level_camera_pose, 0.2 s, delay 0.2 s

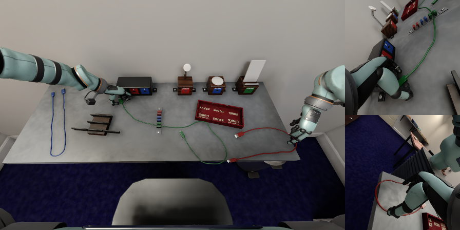R 446 463 194, 0 100 0, -51 0 -86, 49, tips 13 -3 104, 13 81 105, 5 36 63. L -239 518 373, 0 100 -8, -89 -4 -46, 19, tips 14 -17 90, 14 -60 90, 5 -37 63. Base. Head 0 50. Camera 514, 0 86 51, 100 0 0
R612616299500600500449500414049t500500500i500500500m500500500 L440629343500600492411496454019t500500500i500500500m500500500 B500500500 E500500

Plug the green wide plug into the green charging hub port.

R611616299500600500449500414049t501500501 L440630343499600492411496454012t500495500i500503502
